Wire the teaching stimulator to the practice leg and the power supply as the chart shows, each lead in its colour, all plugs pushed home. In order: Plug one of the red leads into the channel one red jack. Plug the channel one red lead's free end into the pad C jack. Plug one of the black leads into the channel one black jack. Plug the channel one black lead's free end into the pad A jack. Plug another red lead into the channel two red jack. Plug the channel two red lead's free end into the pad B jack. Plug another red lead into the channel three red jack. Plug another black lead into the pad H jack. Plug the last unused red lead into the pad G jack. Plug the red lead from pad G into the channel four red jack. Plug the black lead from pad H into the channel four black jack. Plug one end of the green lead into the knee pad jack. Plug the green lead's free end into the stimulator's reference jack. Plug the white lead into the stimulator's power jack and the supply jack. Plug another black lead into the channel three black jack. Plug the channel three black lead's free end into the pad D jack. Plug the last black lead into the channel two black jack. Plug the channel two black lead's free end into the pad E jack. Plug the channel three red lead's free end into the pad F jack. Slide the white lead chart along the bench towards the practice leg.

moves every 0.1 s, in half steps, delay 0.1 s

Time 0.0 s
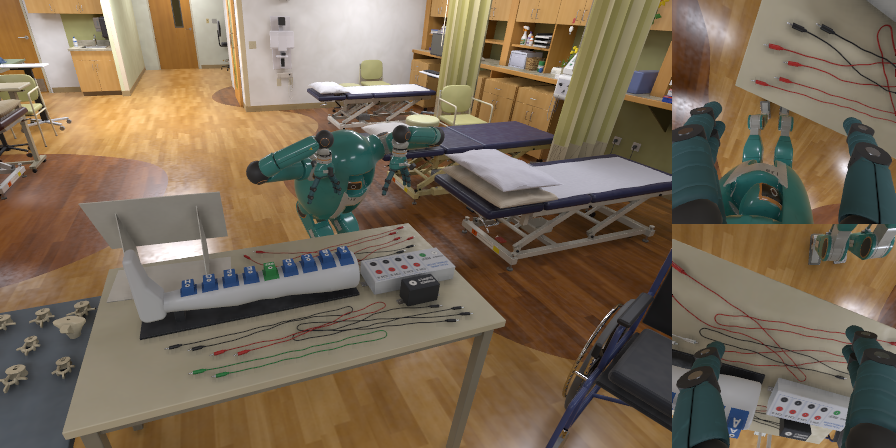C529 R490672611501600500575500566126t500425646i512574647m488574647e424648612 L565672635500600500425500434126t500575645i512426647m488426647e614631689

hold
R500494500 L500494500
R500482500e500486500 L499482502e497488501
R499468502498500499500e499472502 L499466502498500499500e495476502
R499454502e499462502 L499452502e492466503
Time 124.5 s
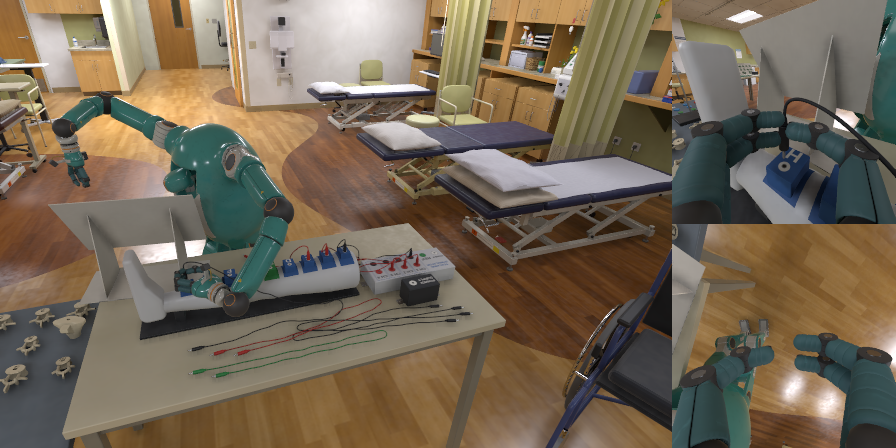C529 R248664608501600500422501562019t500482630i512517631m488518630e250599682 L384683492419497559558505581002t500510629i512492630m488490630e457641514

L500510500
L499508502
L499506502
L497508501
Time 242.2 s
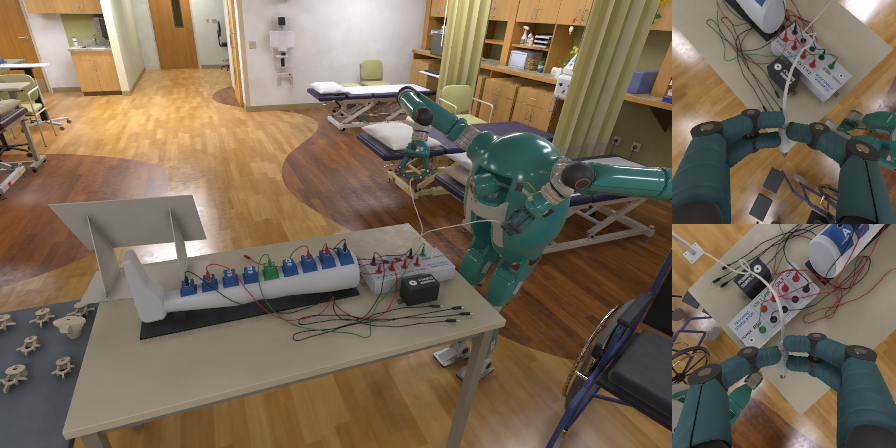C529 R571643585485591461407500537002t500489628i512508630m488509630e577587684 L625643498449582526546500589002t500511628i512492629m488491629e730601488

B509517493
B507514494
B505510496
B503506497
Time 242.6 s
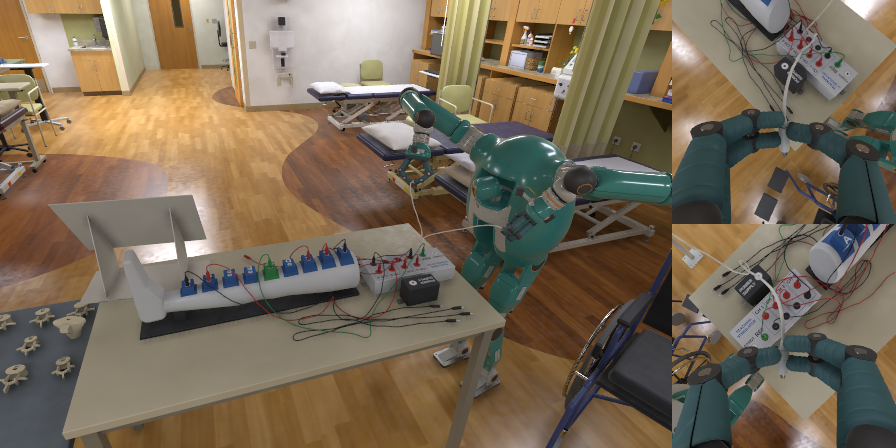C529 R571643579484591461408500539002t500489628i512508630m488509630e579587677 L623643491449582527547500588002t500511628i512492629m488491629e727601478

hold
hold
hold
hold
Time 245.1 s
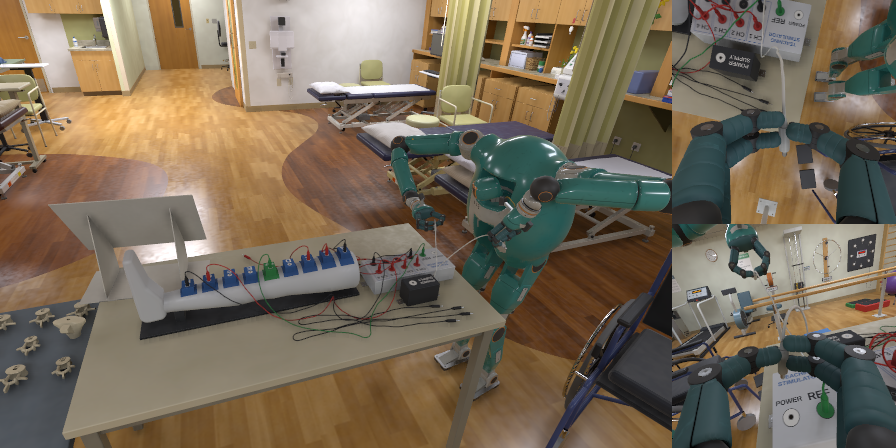C529 R597686572523499403404513477002t500489628i512507630m488509630e578647693 L628663510479593531589505545002t500511628i512492629m488491629e713603472

R509562504499518523500 L491538520499486493500
R504554502500508511500 L492532514500484496500
R500532500500502504500 L494518508
R500512500 Le497494501
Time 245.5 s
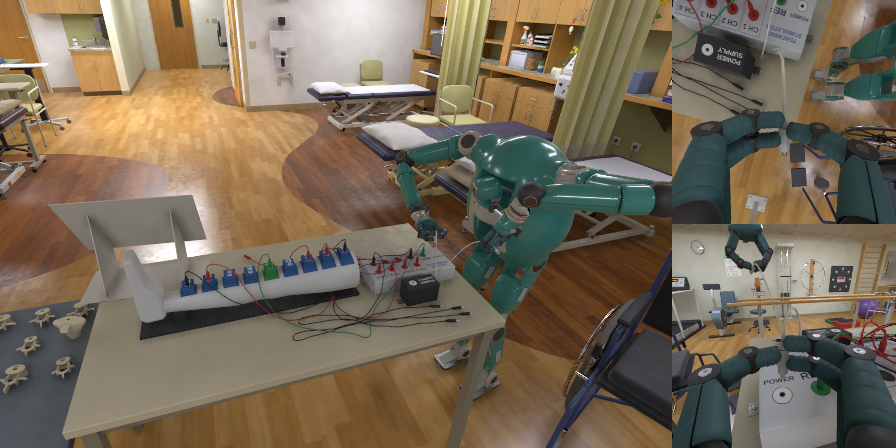C529 R599699573512496401401496488002t500489629i512507630m488509630e585663695 L627671515482594528585501553002t500511628i512492629m488491629e706605471

L500500500500500500500
hold
R501500498
R502506496
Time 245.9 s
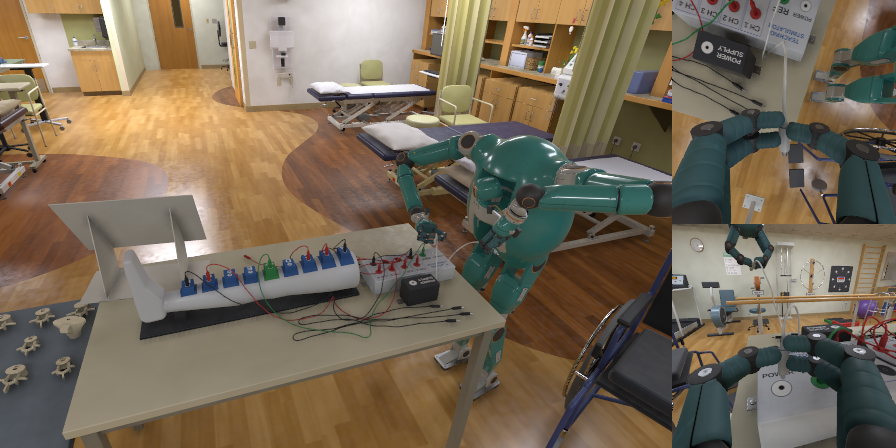C529 R599700573512497401401495488002t500489629i512507630m488509630e585664695 L626672515482594528584500554002t500511628i512492629m488491629e706604471

R503512493
R506516492498500499500
R503518493
R502518495
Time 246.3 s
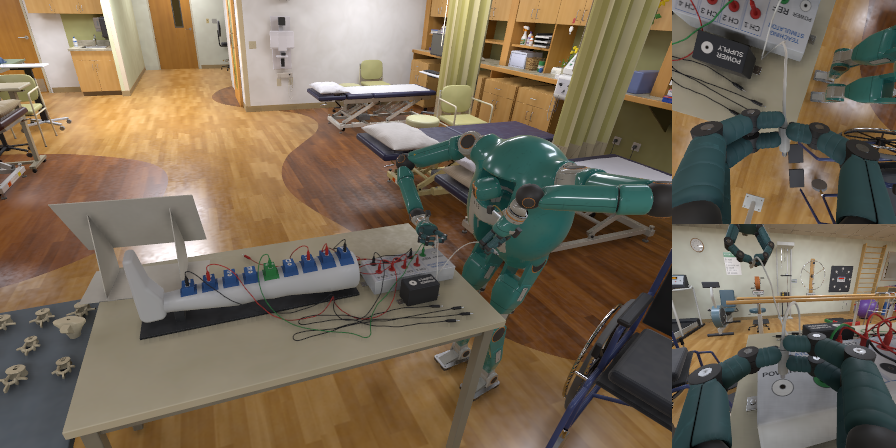C529 R600703572512496401401495488002t500489629i512507630m488509630e585666693 L626672515482594528584500554002t500511628i512492629m488491629e706604471

R502518496
R502514496
R500510496
R500508496
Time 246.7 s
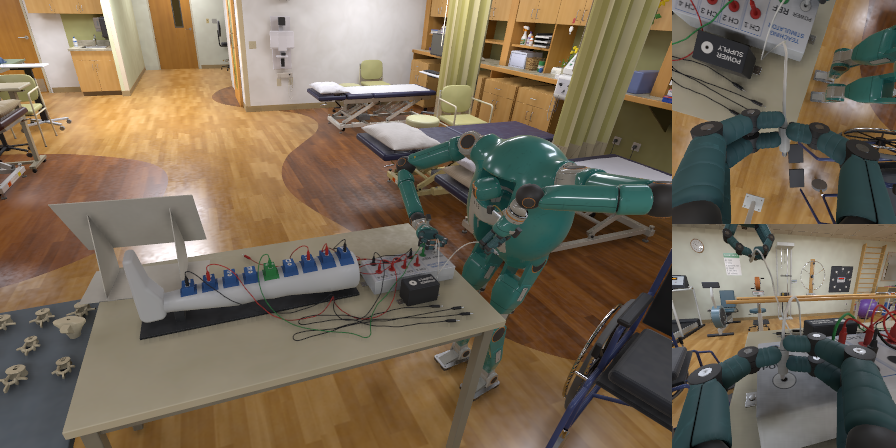C529 R601706571512496401401496488002t500489629i512507630m488509630e586668692 L626672515482594528584500554002t500511628i512492629m488491629e706604471

R501508498
R503510499
R503512499e497502492
hold
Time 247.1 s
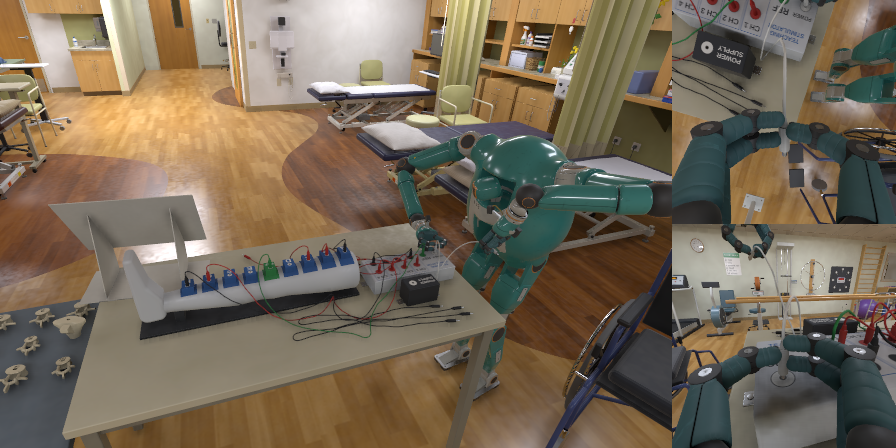C529 R601707570512495401401495488002t500489628i512507630m488509630e585669690 L626672515482594528584500554002t500511628i512492629m488491629e706604471

R502510501
hold
hold
hold
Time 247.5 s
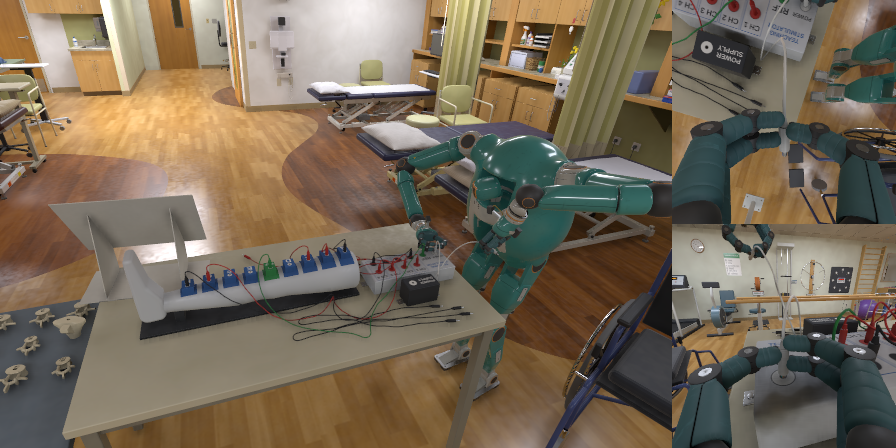C529 R601708570512495401401495488002t500489628i512507630m488509630e585669690 L626672515482594528584500554002t500511628i512492629m488491629e706604471

R499516502
R501524503
R500526504
R500524504
R501528503
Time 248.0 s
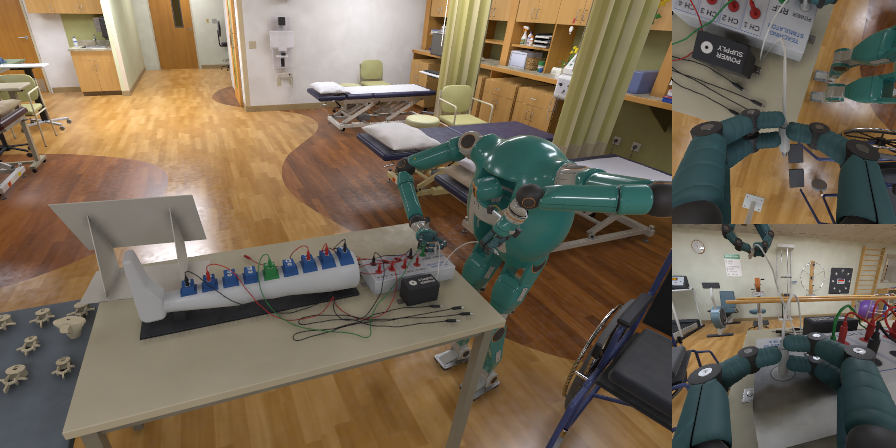C529 R600709571513495401401495488002t500489629i512507630m488509630e585669690 L626672515482594528584500554002t500511628i512492629m488491629e706604471

R501532503
hold
hold
R499526502
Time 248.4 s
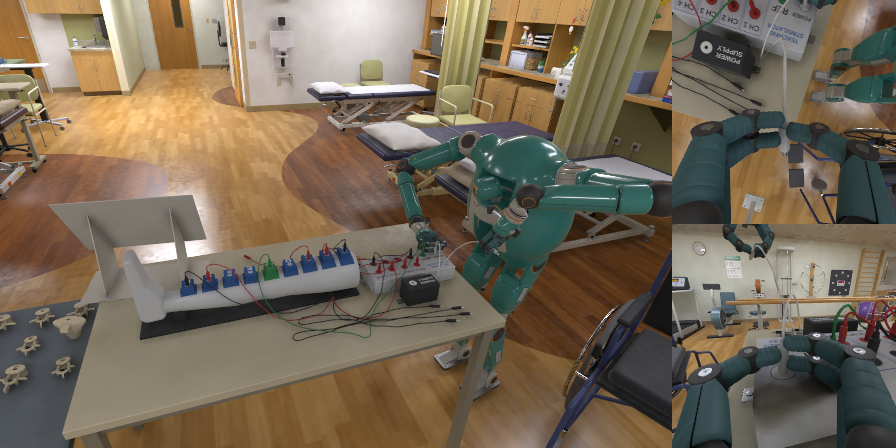C529 R601709571513494401401495488002t500489629i512507631m488509630e585670689 L626672515482594528584500554002t500511628i512492629m488491629e706604471

R501522503t500512492i500491494m500490494
R501516503t500501498i500502498m500500498
R499512506t500494501i500509500m500507500 L498498499500498500500
R498508525503500499500t500492501i500509500m500508500 L491500500503488503500
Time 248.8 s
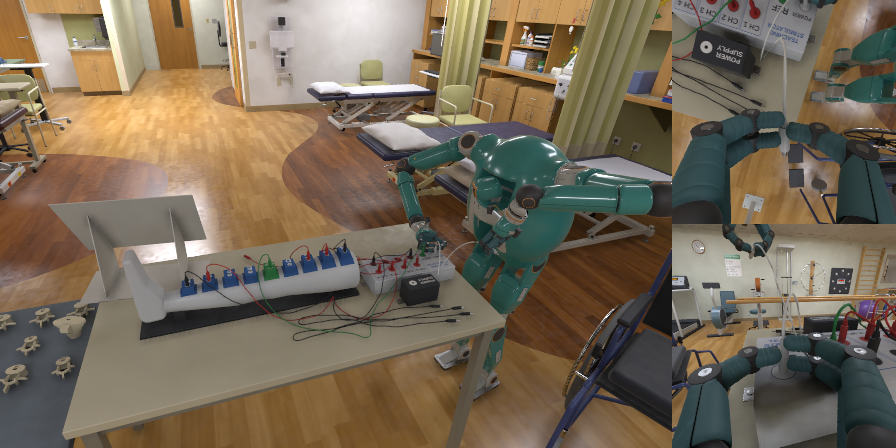C529 R601709571513495401401495488004t500489628i512509630m488511630e585669690 L626672515482594528584500554002t500511628i512492629m488491629e706604471

R494504550506500501500t500492502i500509501m500507501 L484502502507478510500
R489494574519496502500t500496501i500504501m500505501 L474504504511466516500
R489488585533490504500t500499500i500501500m500503500 L463506506515458520500
R491482570546486505500t500501500m500501500 L451512507521456527500
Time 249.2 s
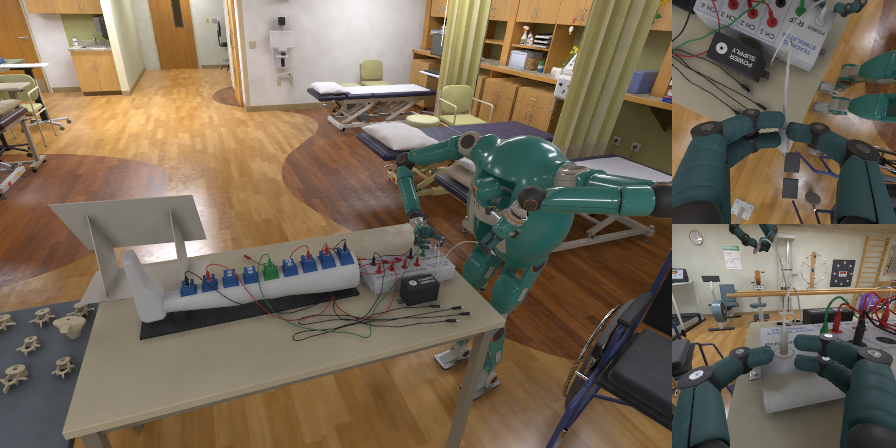C529 R599709583515506401401495485021t500481630i512518631m488518631e584655700 L621672516468590529572503570002t500511628i512492629m488491629e708605471

R492480549555488504500m500499500 L441516505522458534500
R487474529556496501500 L437520503524470539500
R480472515555506498500 L435520504525480542500
R476470505554514497500m500499500 L432522505525490544500
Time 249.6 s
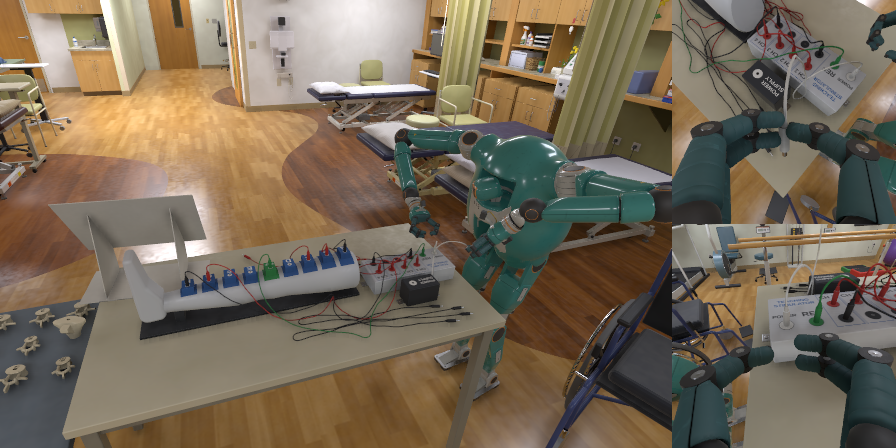C529 R596705593518544412402501480019t500482630i512518631m488518631e581630703 L608675517439573531550504587002t500511628i512492629m488491629e708610470

R474466495551520494500 L432522505523502547500
R470466489550526491500 L430526504522510549500
R467464486550532489500 L427528503521516551500e456594492
R466462483550534491500 L420530498521518551500
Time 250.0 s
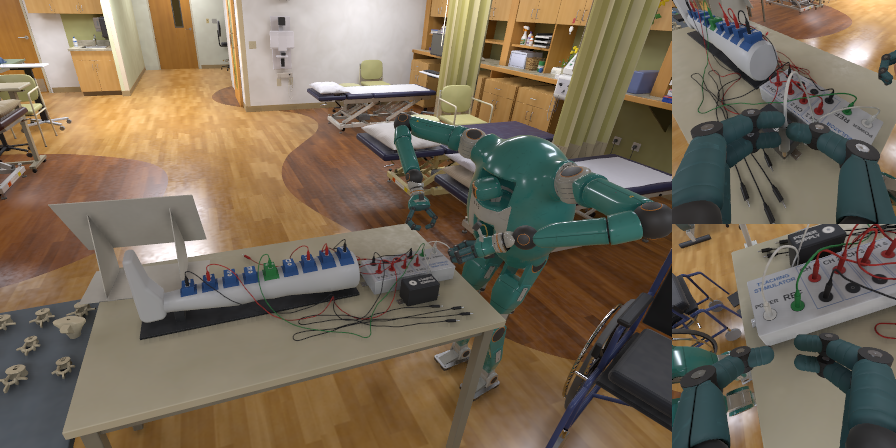C529 R590699593509571430400509496019t500482630i512518631m488517631e579618697 L594678519422546542549505587002t500511628i512493629m488491629e703621468

R464462482550536491500 L416534498524520550500
R466462483545540491500 L418544497525520542500
R468462484540542493500 L428550495524520526500
R470462485535546494500e486458426 L443554495520520513500
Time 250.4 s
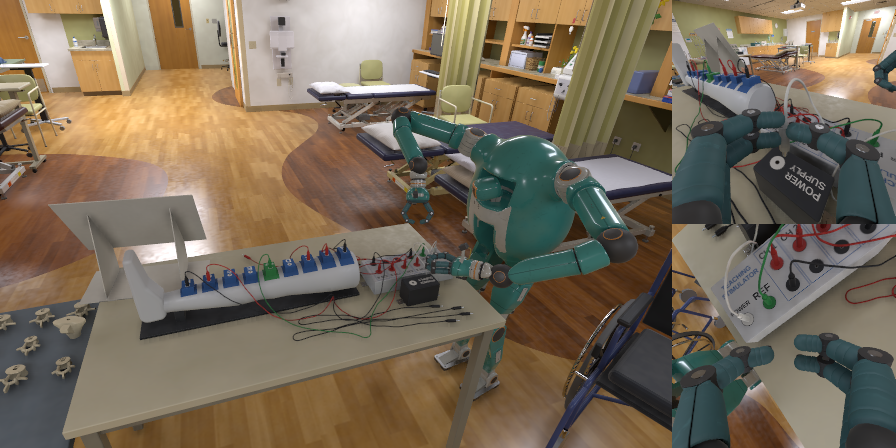C529 R582691590498591458405511528019t500482630i512518631m488517631e573609683 L576685519420508559560508580002t500511628i512493629m488491629e685640469

R473460488529552493500e493458436 L466554498512512507500
R475460491524556495500e499464443 L487546499505504502500
R479462493520558498500e500468450 L498528499
R481460494514560502500
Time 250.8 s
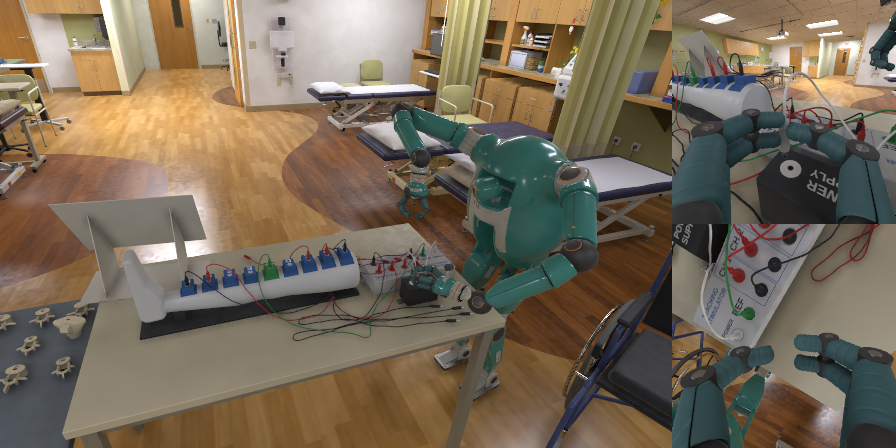C529 R576682588491598482423505564019t500482630i512518631m488517631e571600669 L568696519426497567567504574002t500511628i512493629m488491629e671652476

R483464499512560503500
R485462500507560505500
R488464501504562506500
R492464503503562508500e511468479
